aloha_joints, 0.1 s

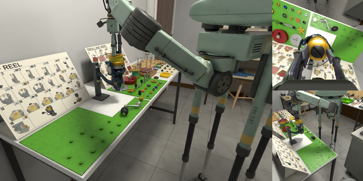R joints 5 120 70 90 58 108 -66, 469 -393 286, 0 0 -100, 63 78 0, 54. Torso joints 599. Base. Camera 791 367 431, -46 -79 -41, -87 50 1
[0.086, 2.098, 1.218, 1.563, 1.019, 1.878, -1.156, 0.45, 0.599, 0.000, 0.000, 0.000]

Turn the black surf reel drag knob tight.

[0.087, 2.099, 1.218, 1.560, 1.018, 1.880, -1.618, 0.45, 0.599, 0.000, 0.000, 0.000]
